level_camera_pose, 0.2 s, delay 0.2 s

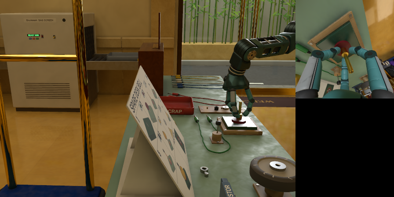R 350 383 1047, 13 96 -25, 43 -28 -86, 27, tips 0 -22 153, 19 11 152, -19 11 152. Base. Camera 1323, 0 29 96, 100 0 0
R587596512513596475543472414027t500500500i500500500m500500500 B500500500

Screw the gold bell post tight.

R587596511527596494594473480027t500500499m499500500
